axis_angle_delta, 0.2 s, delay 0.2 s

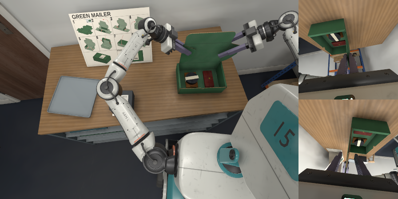R 586 -31 178, -7 76 -64, -100 -10 0, 51. L 566 128 179, 8 -76 -65, 99 11 0, 8. Base. Camera 46 234 819, 35 9 -93, 11 -99 -5

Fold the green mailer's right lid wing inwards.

right position: 1.9 -9.9 0.5; rotation: 0.08 -0.67 -0.74 8.6; gripper: 6.5
left position: 0.0 0.1 -0.1; rotation: 0.38 -0.13 0.92 0.1; gripper: 0.4
base: 0.0 0.0 0.0
